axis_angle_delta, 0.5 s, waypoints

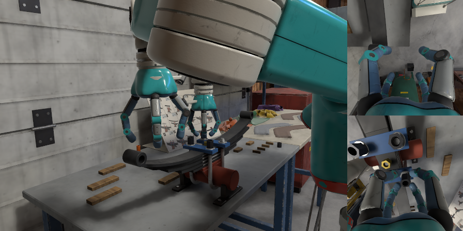R 450 10 175, 0 -1 -100, 46 -89 0, 30, tips 0 -22 123, 22 0 123, 0 22 123, -22 0 123. L 375 367 257, -1 -1 -100, -78 -63 1, 77, tips 0 45 123, 45 0 123, 0 -45 123, -45 0 123. Base. Camera 77 765 381, 54 -83 -17, -84 -54 -3

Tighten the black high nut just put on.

right position: 0.0 0.1 0.1; rotation: 0.01 0.00 1.00 65.9; gripper: 3.0; index: 0.0 0.0 -0.1; middle: 0.0 0.0 -0.1; ring: -0.1 0.0 0.0
left position: 0.0 0.0 0.0; gripper: 7.7; thumb: 0.0 0.0 0.0; index: 0.0 0.0 0.0; middle: 0.0 0.0 0.0; ring: 0.0 0.0 0.0
base: 0.0 0.0 0.0
